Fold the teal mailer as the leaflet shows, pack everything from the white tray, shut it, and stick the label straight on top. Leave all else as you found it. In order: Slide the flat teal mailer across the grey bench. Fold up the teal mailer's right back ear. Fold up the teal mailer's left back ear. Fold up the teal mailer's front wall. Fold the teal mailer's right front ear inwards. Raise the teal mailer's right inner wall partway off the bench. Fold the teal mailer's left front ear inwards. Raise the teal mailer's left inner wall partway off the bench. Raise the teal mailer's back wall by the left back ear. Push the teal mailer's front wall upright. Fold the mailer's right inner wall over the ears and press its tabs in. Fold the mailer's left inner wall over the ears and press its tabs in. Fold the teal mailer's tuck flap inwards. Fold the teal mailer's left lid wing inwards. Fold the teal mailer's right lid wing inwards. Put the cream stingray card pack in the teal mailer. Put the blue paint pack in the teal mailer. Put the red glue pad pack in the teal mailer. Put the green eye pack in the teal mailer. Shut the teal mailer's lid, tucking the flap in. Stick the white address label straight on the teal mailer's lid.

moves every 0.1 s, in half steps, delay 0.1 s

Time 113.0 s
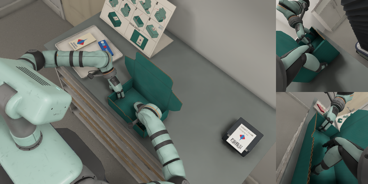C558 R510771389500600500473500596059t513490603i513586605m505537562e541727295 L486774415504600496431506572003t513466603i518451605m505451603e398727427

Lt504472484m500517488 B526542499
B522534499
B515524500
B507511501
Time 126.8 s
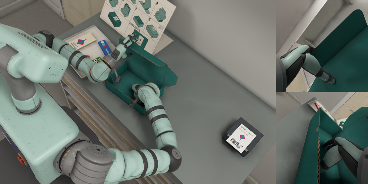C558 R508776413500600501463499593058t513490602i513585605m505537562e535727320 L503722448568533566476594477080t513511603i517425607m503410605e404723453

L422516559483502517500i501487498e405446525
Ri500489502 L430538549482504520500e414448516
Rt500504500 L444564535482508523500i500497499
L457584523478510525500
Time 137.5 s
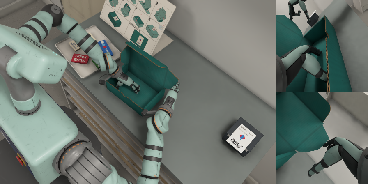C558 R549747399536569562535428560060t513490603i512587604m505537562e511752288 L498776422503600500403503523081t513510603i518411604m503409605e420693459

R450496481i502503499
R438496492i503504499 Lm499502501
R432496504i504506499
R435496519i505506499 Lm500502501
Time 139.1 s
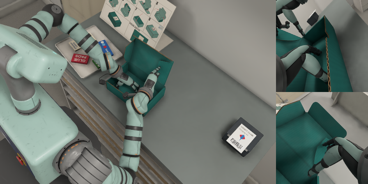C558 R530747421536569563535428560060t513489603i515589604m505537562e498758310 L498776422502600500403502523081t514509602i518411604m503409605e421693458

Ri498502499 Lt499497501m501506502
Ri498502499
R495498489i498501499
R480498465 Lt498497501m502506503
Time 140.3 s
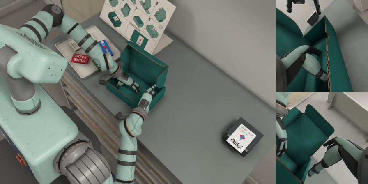C558 R524746394536569563535428560061t513490603i512590603m505537562e492759286 L498776422503600500403503522081t514509603i518411604m503410605e420693459

hold
hold
Lt497496501
hold
R502498499
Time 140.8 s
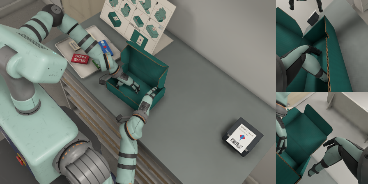C558 R524746393536569563535428560061t513490603i513589604m505537562e492759283 L498776422503600500403503522081t513509602i518411604m503410605e420693459

Lt497495501
hold
R507500495497500507500
R518500487493500522500
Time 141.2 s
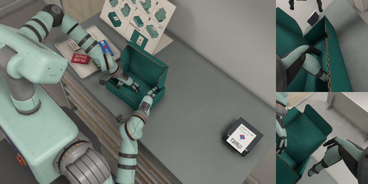C558 R524746393536569563535428560061t513490603i513589604m505537562e492759283 L498776422503600500403503522081t513509603i518411604m503410605e420693459

R526498482490502531500 L496492498
R528498480491502533500 L496448498m502508502e507442503
R528498480491500533500 L497416495501496502500t500502500m500503500
R526496477491500533500e548474491 L490418490501488502500t502504500m499496499
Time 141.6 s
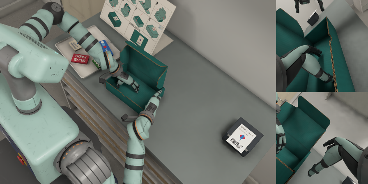C558 R529747389521579558549440563061t513490603i513589604m505537562e499757282 L498771422502600500403502523080t511505603i518411604m505416607e421688459

R523496477490502531500 L484438484498480501500t502505500m498494499
R524498478490502531500 L482458481498472501500m499495499
R527500479491500533500 L481472487500466500500
R528500480491500533500 L481478491500464500500
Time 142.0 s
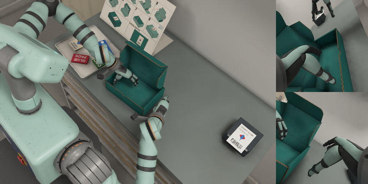C558 R534747384501585552562459567061t513490603i513589604m505537562e509751280 L496757419501600500400501508081t512511603i518411604m504411606e418681460

R528502480491502533500 L479482495500464500500
R525500480491502533500 L476486500500464500500
R517498483493500525500 L473490507500464500500
L470492513501464502500e498494501
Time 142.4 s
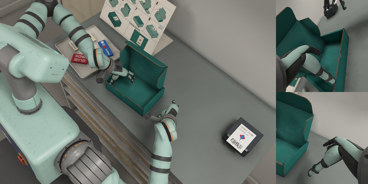C558 R540748380479586547571481568061t513490603i513589604m505537562e517745277 L491754419501600500402501480081t513511603i518411604m504410605e416682461

R499498498500500503500 L468496517501464502500
L469498519500464500500
L468500520498464501500
L468500520498464501500
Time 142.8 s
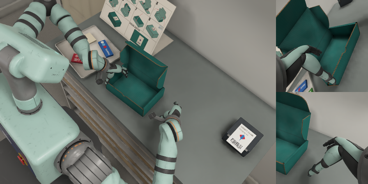C558 R541748379474585545571485568061t513490603i513589604m505537562e519743277 L485753422501600500412501453081t513511603i518411604m504410605e414682461

L469498522501464502500
L470498523501464502500
L472500522500464500500
L472500522501464502500
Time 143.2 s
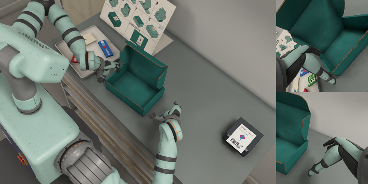C558 R541748379474585545571485568061t513490603i513589604m505537562e519743277 L478753427500600500428500430081t513511603i518411604m504410605e413682462

L470498533501464502500
L466498549500466500500e473488504
L460500562500464500500e461482508
L458498573501464502500
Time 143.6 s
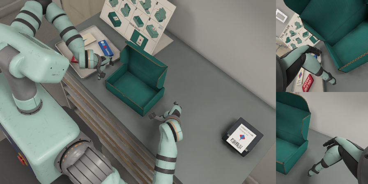C558 R541748379474585545571485568061t513490603i513589604m505537562e519743276 L472753435500600500450500414081t513511603i518411604m504410605e409680462

L459498578501464502500
L457500579500464500500
L456500577500464500500
L455498575503464500500
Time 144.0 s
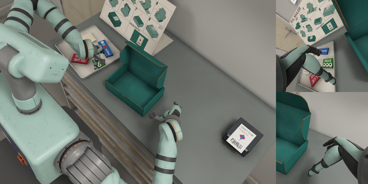C558 R541748379474585545571485568061t513490603i513589604m505537562e519743276 L463754452500600499476499403081t513511603i518411604m504410605e398677464

L457498574503464500500
L457500574500464500500
L455500575500466500500
L455500575501466502500
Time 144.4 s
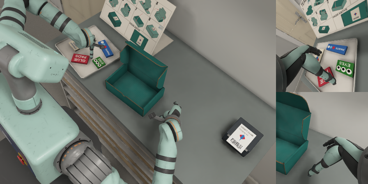C558 R541748379474585545571485568061t513490603i513589604m505537562e519743276 L453754470500600499504499400081t513511603i518411604m504410605e389676463

L457500574503464500500
L457500574502464499500
L457502571500464500500
L460506565501464502500
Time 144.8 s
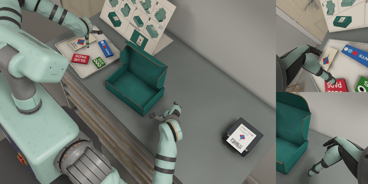C558 R541748379474585545571485568061t513490603i513589604m505537562e519743277 L443755487500600499531499405081t513511603i518411604m504410605e384676463

L468522552503464500500e519512503
L478546535503466500500e533526506
L488544518501474502500e532524504
L496518505500488500500e517516503
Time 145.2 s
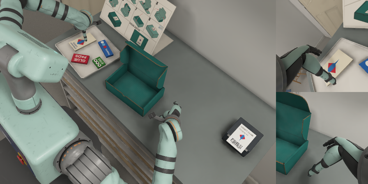C558 R541748379474585545571485568061t513490603i513589604m505537562e519743277 L436761499500600500556500417081t513511603i518411604m504410605e387679463

L499500498e503506500
Le503502500
hold
hold
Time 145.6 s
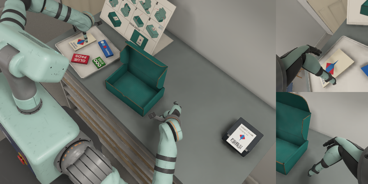C558 R541748379474585545571485568061t513490603i513589604m505537562e519743276 L436764500500600500560500420081t513511603i518411604m504410605e389680464

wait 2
R498496497
R497496495
hold
L500496497
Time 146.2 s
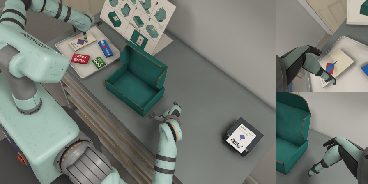C558 R540748379474585545571485568061t513490603i513589604m505537562e519743276 L436764500500600500560500420081t513511603i518411604m504410605e389680464

hold
L499500498
L498518497
L497538495502502499500
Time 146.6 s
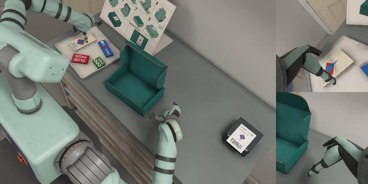C558 R540748379474585545571485568061t513490603i513589604m505537562e519743276 L436764500500600500560500420081t513511603i518411604m504410605e389680464

L498548497
L499544498500500500500
L499524498
L499506498
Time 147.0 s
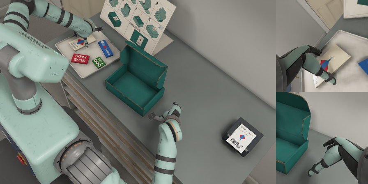C558 R540748379474585545571485568061t513490603i513589604m505537562e519743276 L436774500500600500560500420081t513511603i518411604m504410605e391686464

hold
hold
Lt500497501i500507502m500503500
Lt500495501i500510501m500506500
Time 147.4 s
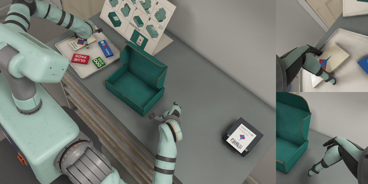C558 R540748379474585545571485568061t513490603i513589604m505537562e519743276 L436775500500600500560500420081t513511603i518411604m504410605e392687464

Li500508501
Lt500495500i500505500m500506500
Lt500494500i500505500m500506500
Lt500494500i500505500m500506500
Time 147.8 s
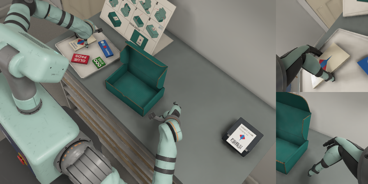C558 R540748379474585545571485568061t513490603i513589604m505537562e519743276 L436775500500600500560500420074t513504604i518421605m504415605e392687464

Lt500494500i500505500m500506500
Lt500499500i500499500m500506500
Lm500506500
Lm500506500
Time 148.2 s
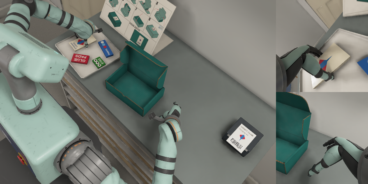C558 R540748379474585545571485568061t513490603i513589604m505537562e519743276 L436775500500600500560500420068t513502604i518422605m504421605e392687464

Lt500495501i500502501m500501501
Lt500490501i500505501m500501501
Lt500485501i500508501m500503501
Li500508500m500504500
Lm500505500
hold
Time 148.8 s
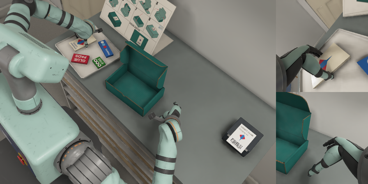C558 R540748379474585545571485568061t513490603i513589604m505537562e519743276 L436775499500600500560500420065t513500604i518423606m504422605e392687464

hold
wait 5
L499474498
L499448498500502500500
L499426496500516500500
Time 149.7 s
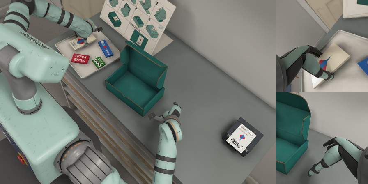C558 R540748379474585545571485568061t513490603i513589604m505537562e519743276 L436771500500600500560500420065t513500604i518423605m504422605e391686464

L502414489500530500500
L507422475500536500500
L518440460500536500500
L529462443500536500500
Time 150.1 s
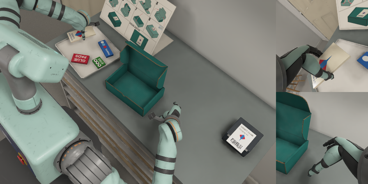C558 R540747379474585545571485568061t513490603i513589604m505537562e519743276 L437755496500600501540501408065t513500604i518423605m504422605e382676463

L536480426498538501500
L539492416498538501500
L541496412500536500500e522498504
L542498410499536498500e529502504
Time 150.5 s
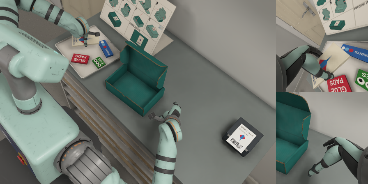C558 R540748379474585545571485568061t513490603i513589604m505537562e519743276 L446752479500600501512501401065t513500604i518423605m504422605e381674462

L543498409497536500500e535506505
L542498410498536501500e541504506
L542498410500538500500
L543496411500538500500
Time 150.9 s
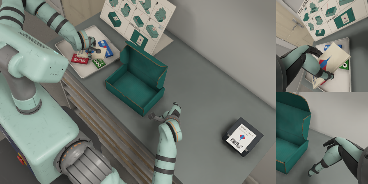C558 R540748379474585545571485568061t513490603i513589604m505537562e519743276 L455752459500600501483501401065t513500604i518423605m504422605e389675463

L544498413499536498500
L550498414499532498500
L555498415498528501500
L565498418498522501500
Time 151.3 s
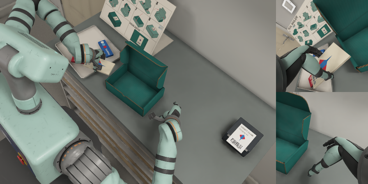C558 R540748379474585545571485568061t513490603i513589604m505537562e519743276 L466752440500600501458501409065t513500604i518423605m504422605e402678463

L573496422499518498500e599508474
L576496424499516498500
L578498431499516498500
L588496451499516498500
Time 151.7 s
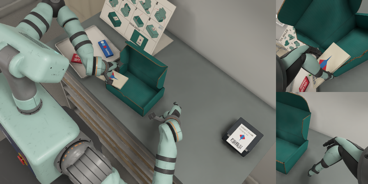C558 R541748379474585545571485568061t513490603i513589604m505537562e519743276 L483752423499600501446500416065t513500604i518423605m504422605e424680458

L594498478499516498500
L592514502499516498500
L579532518499514498500
L544556518
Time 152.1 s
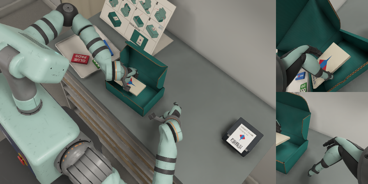C558 R541748378474585545571485568061t513490603i513589604m505537562e519743276 L504755419499600500436499423065t513500604i518423605m504422605e437685451

L511576509500502497500
R497496500 L496572505
L495556503
L495542503
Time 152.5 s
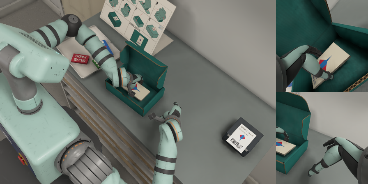C558 R541748378474585545571485568061t513490603i513589604m505537562e519743276 L508770420499600500435500424065t513500604i518423605m504422605e439696448

L497528502
L496512501
L496502501
hold
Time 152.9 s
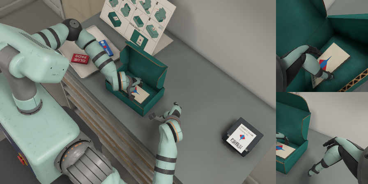C558 R541748378474585545571485568061t513490603i513589604m505537562e519743276 L507775421500600500434500424065t513500604i518423605m504422605e439701447

hold
Lt501494501i500504501m500502500
Lt500499500i500500501m500500501
Lt500501500i500499500m500499500
Lt500501500i500499500m500498500
Lt500502500i500498500m500497500
Lt500502500i500497500m500497500
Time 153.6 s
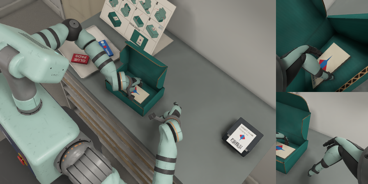C558 R541748378474585545571485568061t513490603i513589604m505537562e519743276 L507775421500600501435501424068t513502604i518421606m504421605e439701447

Lt500505500i500495500m500493500
Lt500503500m500492500
Lm500493500
Lm500495500
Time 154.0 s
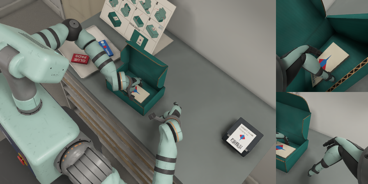C558 R541748378474585545571485568061t513490603i513589604m505537562e519743276 L507775421500600500435500424079t513507604i518415606m504416605e439701447

L497474500e504478502
L499432498
L489412488500502500500m500502500
L471418469500506500500m500503500
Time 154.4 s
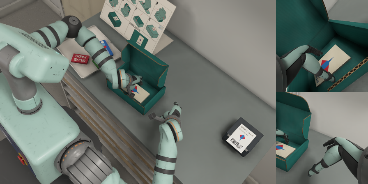C558 R541748379474585545571485568061t513490603i513589604m505537562e519743276 L507769421500600500435500424081t513506604i518415606m504411605e439696448

L450434467500510500500m500503500
L429450479500512500500
L417470504500512503500
L414488538500512503500e418480543
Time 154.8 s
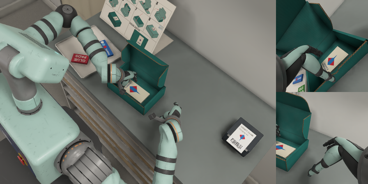C558 R541748378474585545571485568061t513490603i513589604m505537562e519743276 L497754415501600501429501429079t513506604i518415606m504414605e434686452

L416498559498512501500e394484547
L417500563500512500500
L422500567501512502500
L432500574501510502500
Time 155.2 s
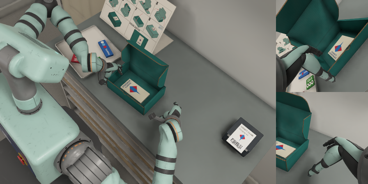C558 R541748379474585545571485568061t513490603i513589604m505537562e519743276 L479753426501600500423501436079t513506604i518415606m504414605e412683462

L445498585500510500500
L459498592500510500500
L474500596500508500500e434470493
L488500598500508500500e460478492
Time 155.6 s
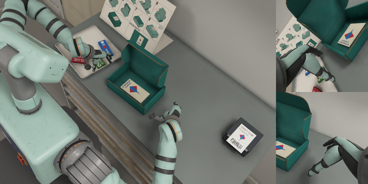C558 R540747379474585545571485568061t513490603i513589604m505537562e519743276 L467753445500600500418500443079t513506604i518415606m504414605e387679463

L501500599501508502500
L506500599500508500500
L506500599500508500500
L506502599502508499500
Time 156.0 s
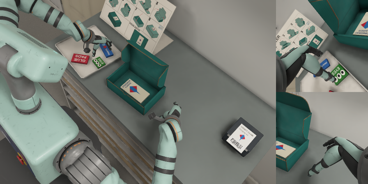C558 R541748379474585545571485568061t513490603i513589604m505537562e518743276 L466754467500600499415500448079t513506604i518415606m504414605e381675462

L506520586502510499500
L504548565503510500500
L501550540503508500500
L499526516
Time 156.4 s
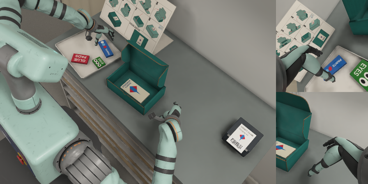C558 R541748379474585545571485568061t513490603i513589604m505537562e518743276 L468760486500600500411500454079t513506604i518415606m504414605e385677463

hold
hold
hold
hold
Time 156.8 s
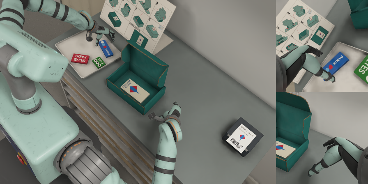C558 R540747379474585545571485568061t513490603i513589604m505537562e518743276 L468764489500600500410500455079t513506604i518415606m504414605e387679463

L499498496
hold
hold
L498508497t500496500m500503500
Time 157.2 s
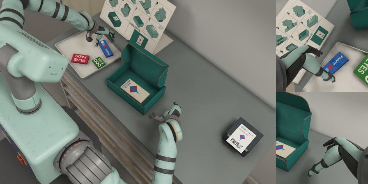C558 R541748379474585545571485568061t513490603i513589604m505537562e518743276 L468764488500600500410500456079t513506604i518415606m504414605e387679463

L497520495t500494500i500505499m500506500
L498524497i500509499
L500522497t500495500i500507499m500506500
L499522498t500496500m500505500
